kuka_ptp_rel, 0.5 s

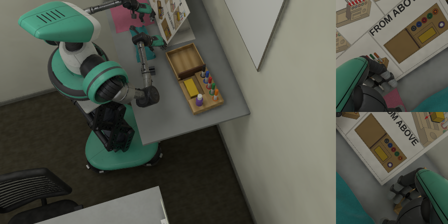R joints 29 12 -60 97 -2 -85 62, 433 36 69, 0 -1 -100, 100 -4 0, 32, tips 15 23 124, 21 70 125, 4 70 125, -13 71 122, -28 73 109. L joints 20 40 -27 94 42 -58 2, 513 230 70, -1 0 -100, -93 37 1, 32, tips 15 -23 125, 21 -70 125, 4 -71 125, -12 -71 121, -27 -73 109. Torso joints 447. Base. Camera -179 -951 1761, 22 34 -92, 78 -62 -4

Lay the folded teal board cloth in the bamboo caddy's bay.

R: PTP_REL {A1 1.69, A2 0.86, A3 -0.56, A4 -0.79, A5 4.76, A6 5.71, A7 -7.32}
R: GRIP(35.8)
R: SET_thumb({thumb_x 0.0, thumb_y -2.1, thumb_z 0.0})
R: SET_index({index_x 0.1, index_y 2.3, index_z -0.2})
R: SET_middle({middle_x 0.3, middle_y 1.4, middle_z 0.4})
R: SET_ring({ring_x 0.4, ring_y 2.0, ring_z -0.3})
R: SET_little({little_x -0.2, little_y 2.6, little_z -0.4})
L: PTP_REL {A1 -0.70, A2 3.34, A3 -0.24, A4 0.95, A5 9.02, A6 1.56, A7 -11.32}
L: GRIP(36.0)
L: SET_thumb({thumb_x 0.1, thumb_y 2.1, thumb_z 0.0})
L: SET_index({index_x -0.2, index_y -1.5, index_z 0.0})
L: SET_middle({middle_x -0.1, middle_y -1.9, middle_z -0.2})
L: SET_ring({ring_x 0.0, ring_y -2.0, ring_z 0.0})
L: SET_little({little_x 0.6, little_y -2.7, little_z 0.1})
